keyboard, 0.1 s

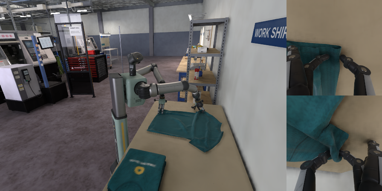R 625 804 1520, 40 90 17, -38 0 92, 12, tips 0 -16 143, 23 90 139, 0 13 145, -23 91 138. L 193 802 1586, 2 100 6, 32 -6 94, 27, tips 0 24 145, 23 -97 134, 0 -21 146, -23 -103 129. Base. Camera 822, -1 36 93, 100 3 0

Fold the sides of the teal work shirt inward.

R> z4 thumb 0 -2 1 index 0 3 -2 middle 0 3 0 ring 0 1 -1 L> x5 thumb 0 -4 -1 index 0 -1 -1 middle 0 7 -2 ring 0 2 1
